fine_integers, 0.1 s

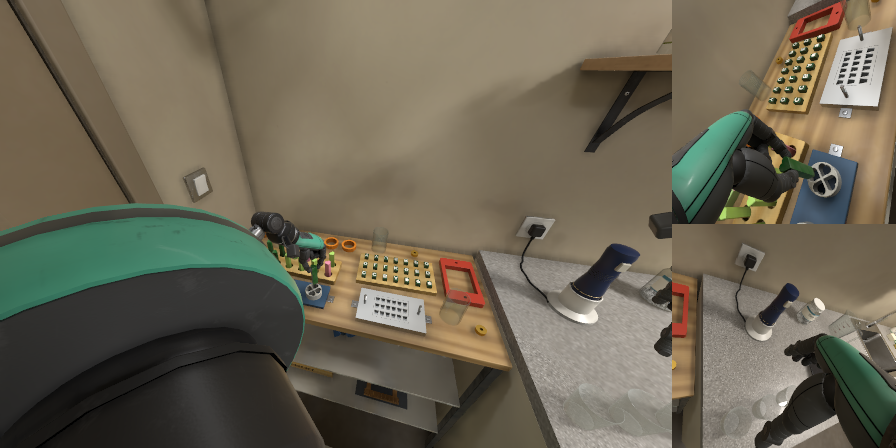R 562 -93 300, 0 0 -100, 100 0 0, 96, tips 15 -12 123, 21 106 124, 4 106 125, -13 107 122, -28 104 102. L 313 489 119, 0 0 -100, -99 12 0, 6, tips 15 -31 124, 16 -59 125, 6 -44 67, -10 -41 59, -21 -41 54. Base. Head 51 34. Camera 59 68 612, 52 64 -57, 78 -63 -1
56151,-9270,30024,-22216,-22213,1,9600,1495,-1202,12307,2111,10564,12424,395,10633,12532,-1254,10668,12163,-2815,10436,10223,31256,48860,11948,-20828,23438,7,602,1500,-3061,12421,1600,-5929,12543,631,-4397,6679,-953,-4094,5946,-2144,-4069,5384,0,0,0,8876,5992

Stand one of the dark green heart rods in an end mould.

56176,-9247,30010,-22215,-22213,3,9600,1492,-1200,12307,2112,10562,12425,393,10631,12533,-1256,10666,12164,-2816,10434,10224,31198,48942,11016,-21376,22822,31,0,1524,-3742,12330,1595,-5298,12376,623,-4390,6659,-959,-4106,5936,-2121,-4068,5373,-1,-2,0,8862,5995
